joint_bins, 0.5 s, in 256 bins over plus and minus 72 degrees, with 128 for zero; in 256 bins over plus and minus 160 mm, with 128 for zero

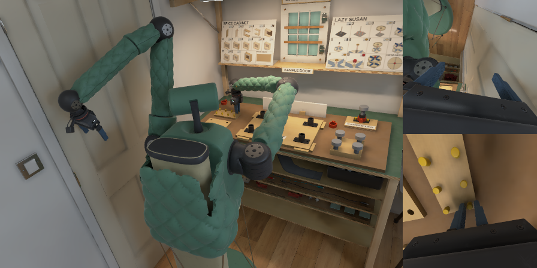R joints 103 6 -112 71 -71 76 -23, 882 138 54, 0 0 -100, 99 -12 0, 20. L joints 158 -3 24 134 20 84 13, -120 426 426, 32 12 -94, 6 99 15, 110. Torso joints 575. Base. Camera -825 -530 991, 74 44 -51, 43 -89 -14

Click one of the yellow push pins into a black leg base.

129 128 129 128 129 129 128 1 128 128 128 128 128 128 128 255 128 128 128 128
